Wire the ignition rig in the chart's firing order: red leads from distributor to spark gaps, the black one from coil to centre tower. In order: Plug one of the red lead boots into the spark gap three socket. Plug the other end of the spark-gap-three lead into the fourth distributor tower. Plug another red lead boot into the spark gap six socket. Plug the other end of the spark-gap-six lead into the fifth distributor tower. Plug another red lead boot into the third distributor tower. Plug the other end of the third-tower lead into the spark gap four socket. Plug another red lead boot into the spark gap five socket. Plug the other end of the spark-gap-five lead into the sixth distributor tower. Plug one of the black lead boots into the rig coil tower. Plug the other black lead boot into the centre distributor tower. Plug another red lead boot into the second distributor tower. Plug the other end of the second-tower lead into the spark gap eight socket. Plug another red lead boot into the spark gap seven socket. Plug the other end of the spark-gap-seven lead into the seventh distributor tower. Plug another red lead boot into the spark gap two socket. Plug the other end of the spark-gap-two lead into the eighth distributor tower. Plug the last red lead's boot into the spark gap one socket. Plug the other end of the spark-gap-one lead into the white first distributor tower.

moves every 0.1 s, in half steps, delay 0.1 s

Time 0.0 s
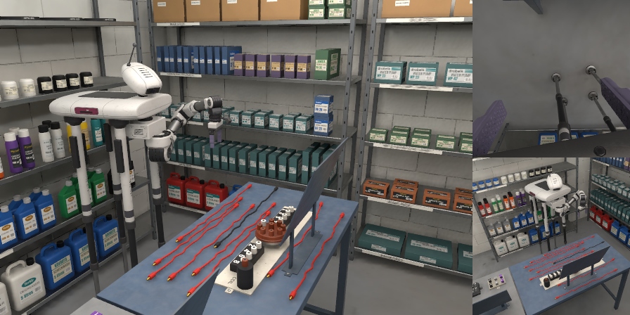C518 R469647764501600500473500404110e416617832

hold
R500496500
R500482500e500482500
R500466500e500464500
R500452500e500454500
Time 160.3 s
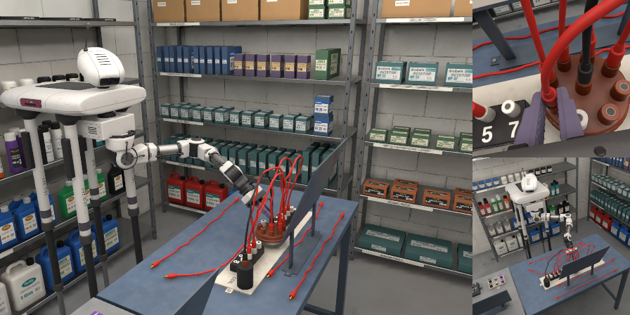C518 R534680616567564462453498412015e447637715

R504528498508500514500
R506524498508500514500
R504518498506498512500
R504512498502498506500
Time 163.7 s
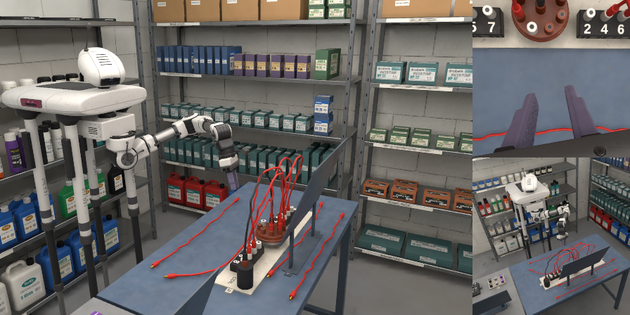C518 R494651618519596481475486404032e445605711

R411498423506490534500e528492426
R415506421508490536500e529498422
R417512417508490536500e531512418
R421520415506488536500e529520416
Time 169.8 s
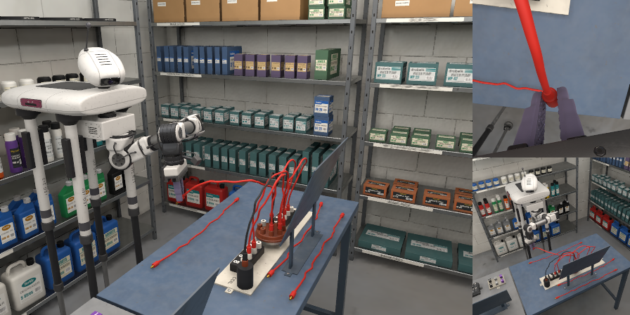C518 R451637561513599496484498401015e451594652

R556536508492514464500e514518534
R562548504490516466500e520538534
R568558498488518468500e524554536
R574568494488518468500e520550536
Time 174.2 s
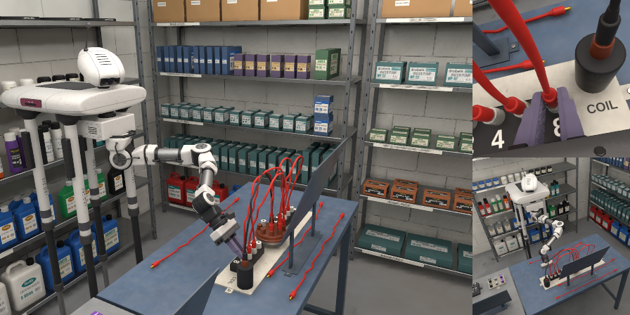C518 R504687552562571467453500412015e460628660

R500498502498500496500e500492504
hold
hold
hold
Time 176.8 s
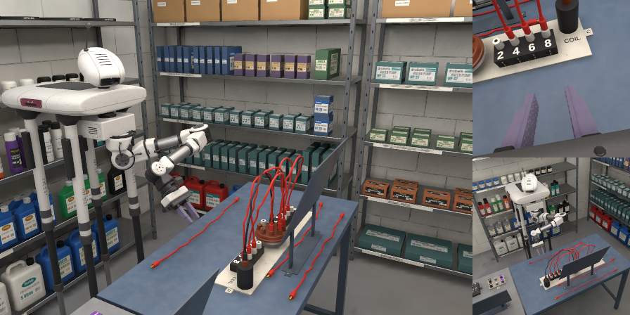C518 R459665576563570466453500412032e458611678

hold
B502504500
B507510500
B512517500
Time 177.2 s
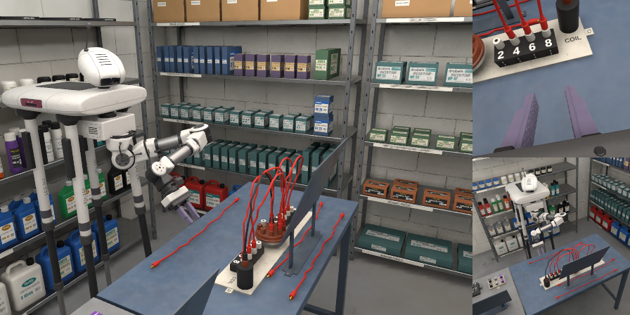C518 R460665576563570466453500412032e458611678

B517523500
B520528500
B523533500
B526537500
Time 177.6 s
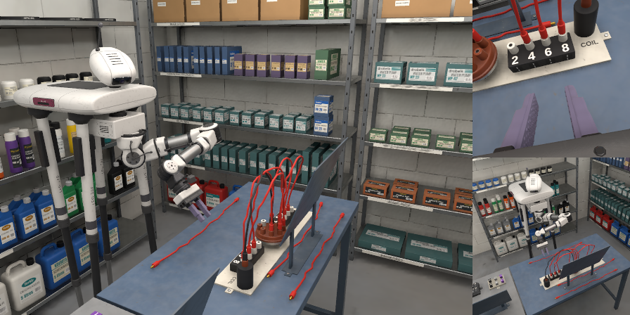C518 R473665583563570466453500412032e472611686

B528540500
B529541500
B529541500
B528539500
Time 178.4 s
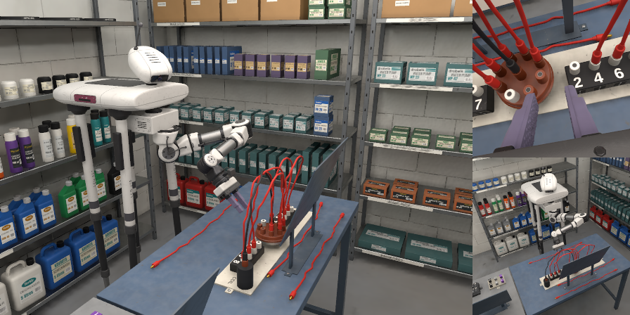C518 R509665602563570466453500412032e508611704

B513517500
B508511499
hold
hold
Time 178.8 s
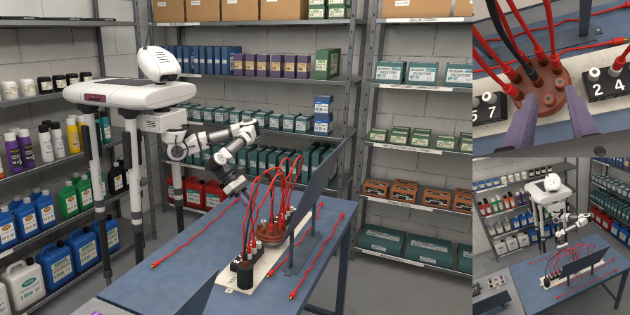C518 R515665604563570466453500412032e513611707

R498498500
hold
hold
hold
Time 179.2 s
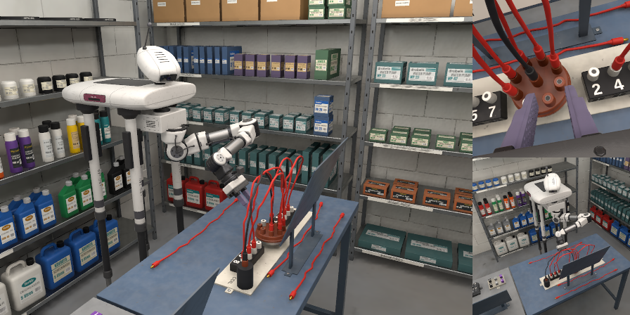C518 R514665604563570466453500412032e513611707

hold
R518502532510508504500
R538506566522518508500e481484586
R549506586528524510500e471480606
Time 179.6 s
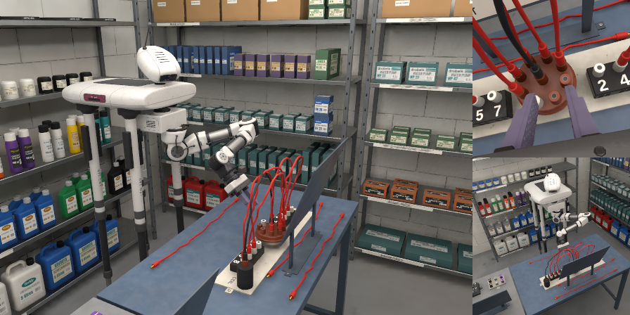C518 R517666609560573467449503414032e513611710

R549504588528524510500e467484602
R549506588528524510500e463486592
R551506590528524510500e461486580
R551506590530524510500e464486566
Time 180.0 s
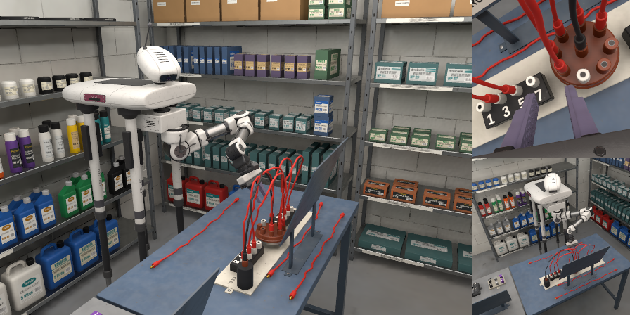C518 R527667628549583474434516427032e506607731

R551506590530524510500e466488556
R549506590530524510500e468490548
R549504590528524510500e472492540
R551504590530526510500e476492532
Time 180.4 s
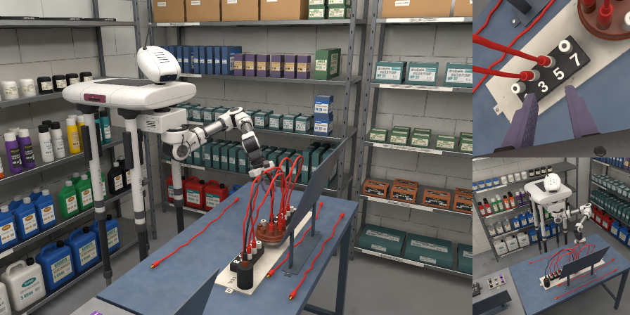C518 R539668650537592486419525447032e496604746

R551504592530526510500e480492524
R551504592530524508500e484492518
R553504592530524508500e488492512
R553504592530524510500e490494510
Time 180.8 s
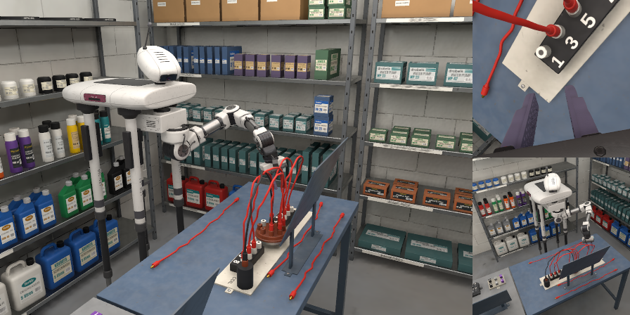C518 R550669670529596501409528468032e492603751

R553502590530524510500e494494504
R555502588530524508500
R555504584530524508500e510524500
R559506576528524508500
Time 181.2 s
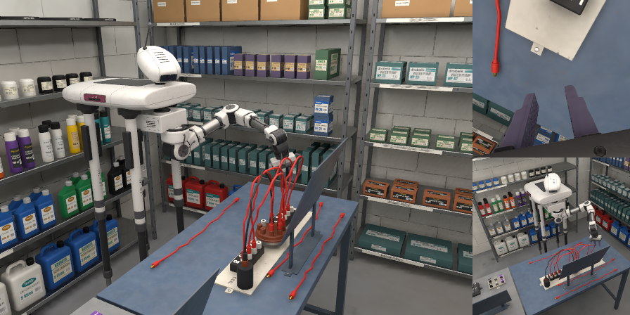C518 R560670688524596515404526488032e492602751

R562508568528524510500
R566510556530526510500
R572512540530526508500
R582518519530524508500e544510432
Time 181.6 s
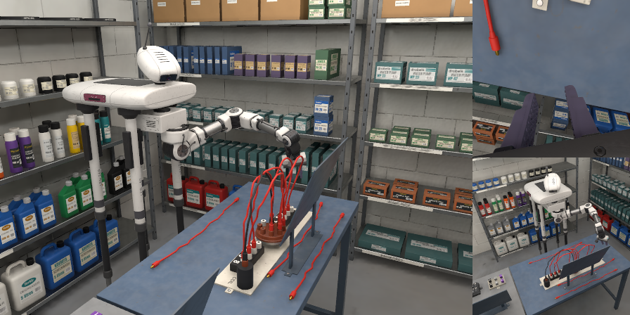C518 R576672703520592533402516514032e498607745

R590524497530524508500e553518412
R594530473530524506500e557530394
R592536459526522506500e555544382
R578552455522518504500e543552388
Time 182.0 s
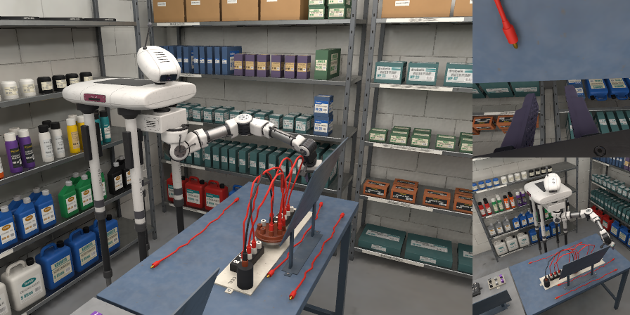C518 R595678699520586548405504532032e510613724

R556566458516514502500
R528568468510510500500
R508558480
R500536490
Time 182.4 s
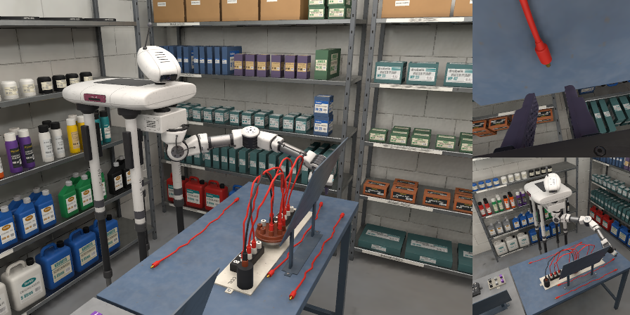C518 R602692693522582553408499539032e515624710

hold
hold
hold
R498518498498496500495
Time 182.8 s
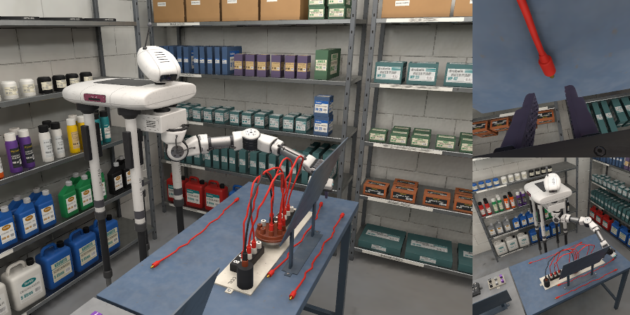C518 R602693693522582553408500539032e515625710

R498536496498494500500
R498544496500494500500
R498542498500494500500
R500534498
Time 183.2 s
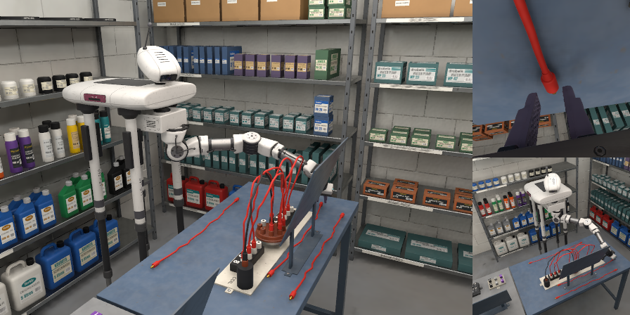C518 R602700692520582553406500535027e515629708

R500526498500498500500
R500514500
hold
hold
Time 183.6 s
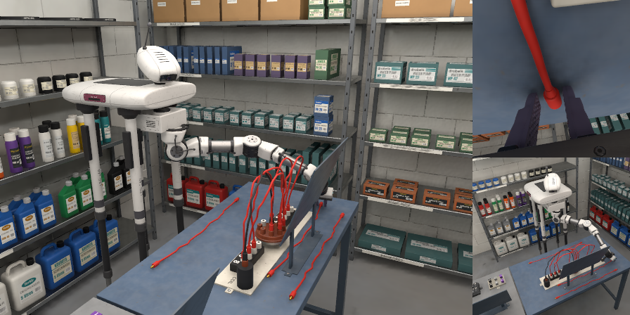C518 R602704692519582554406500534027e516633706

R498506500498500502473
hold
hold
hold
hold
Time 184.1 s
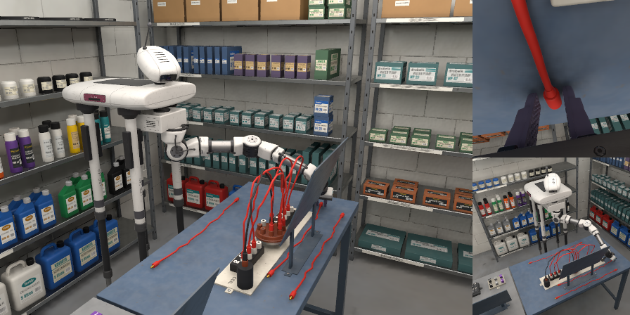C518 R602704692519583553406500534026e516633707

hold
hold
hold
R504484510e500486504
R508460520e498472510
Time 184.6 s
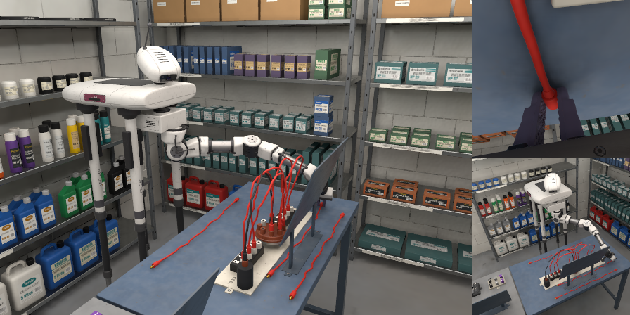C518 R602704692519583553406500534015e516632707

R516432534502502498500e498458518
R518418546506504496500
R522412560510508496500
R524418572512510496500
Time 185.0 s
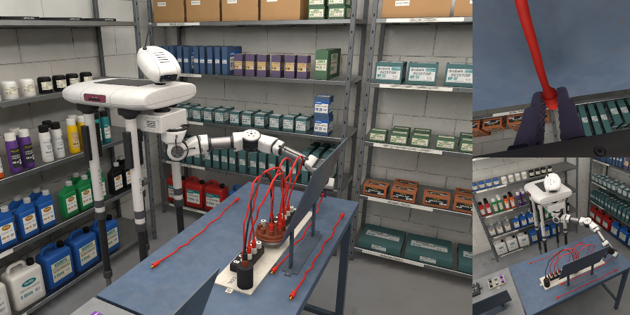C518 R605690700521581555407500536015e514623712

R523420576512512494500
R525418576514512492500
R526412568516512490500e482450532
R526408560516514490500e480448528
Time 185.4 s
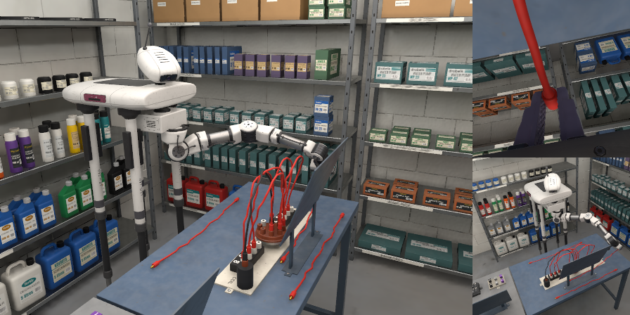C518 R609674715529575560410500543015e512616719

R524402550516516488500e478446528
R522396540516516488500e478450524
R522392532518516486500e478458524
R522390524518518486500e480470526
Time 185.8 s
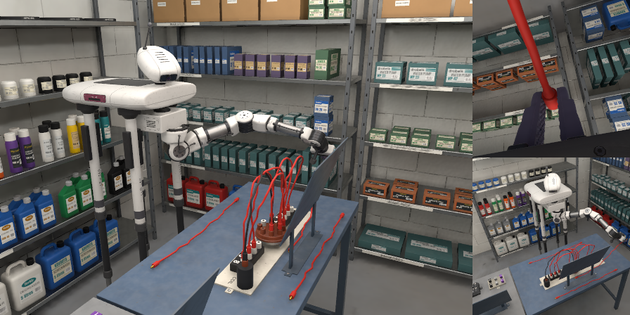C518 R614653726541565564415502553015e508605725

R522390516518518486500e482482528
R522388512516518484500e486492528
R520388508516518484500e488496526
R518386506518518484500e486496524
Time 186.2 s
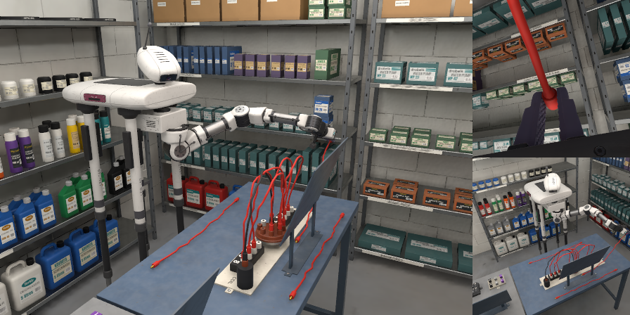C518 R619626730558549565424503565015e503600731

R516386504518518482500e488500524
R510386504516518482500e488498524
R502386506516518482500e486496528
R494384506516518482500e482496532
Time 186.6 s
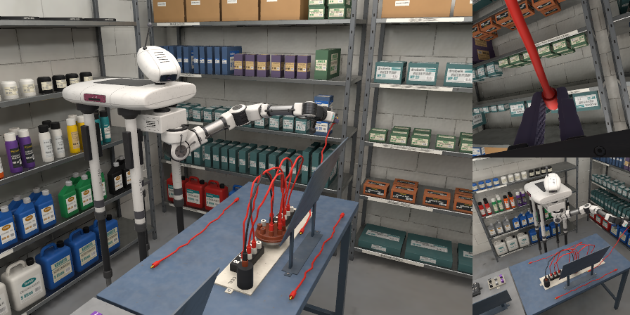C518 R622601731571534562434503575015e500599736

R486388508514518482500e476492536
R478390510514518482500e474492538
R468392510514516482500e470494542
R458398510512516484500e470500544
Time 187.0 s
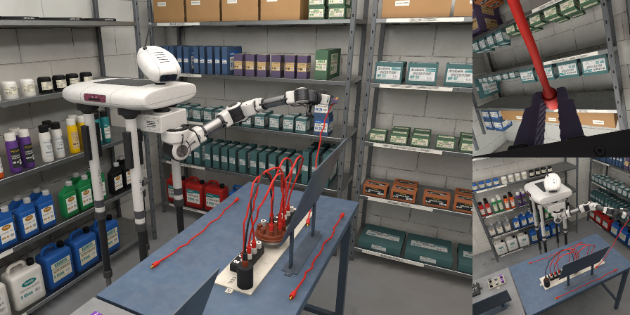C518 R619580733581520555443502582015e496598742

R450402512510516484500e468502546
R444406516508514484500
R438410516508512484500
R434412514508514484500e464502542
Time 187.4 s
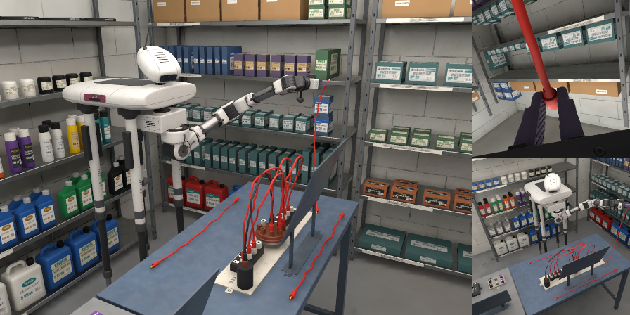C518 R608559736588505547453501588015e489597751

R432414514508514486500e468508538
R436418516506512486500
R444426514506510488500
R454442510506510490500
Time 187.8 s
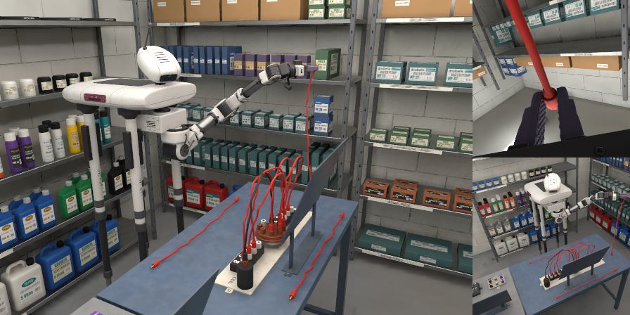C518 R594540738592493538462501592015e480597760

R476468506
R494490504
hold
hold
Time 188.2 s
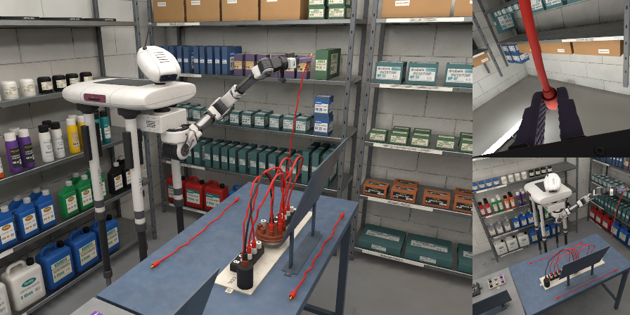C518 R588532740593488534466500594015e476595762

hold
B499499500
B497496500
B493490500
